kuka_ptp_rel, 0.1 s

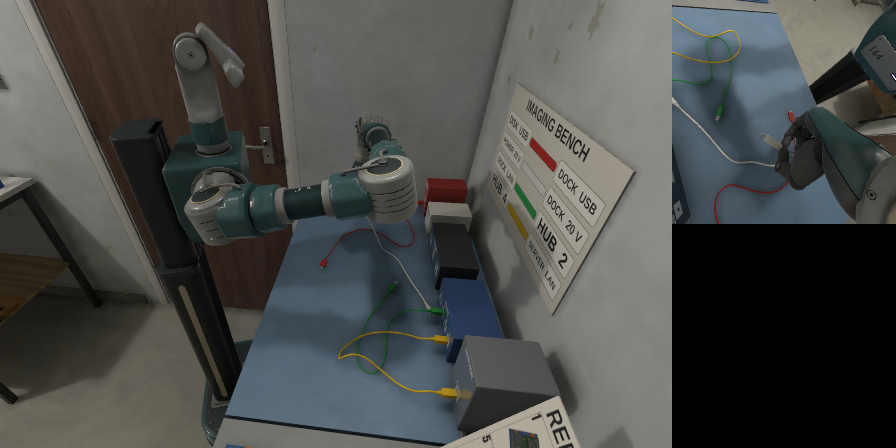R joints 104 20 -93 103 -64 102 65, 423 2 994, 35 2 -94, -87 -36 -33, 0, tips 17 38 107, 19 53 108, 7 45 62, -10 43 56, -22 42 51. Torso joints 637. Base. Camera 198 -752 1509, 14 80 -59, 98 -19 -1

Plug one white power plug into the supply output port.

PTP_REL {A1 0.19, A2 -2.75, A3 0.87, A4 -1.11, A5 -0.60, A6 -0.25, A7 -1.56}
GRIP(0.6)
SET_thumb({thumb_x -0.5, thumb_y -4.0, thumb_z 3.0})
SET_index({index_x -0.5, index_y 3.0, index_z 3.0})
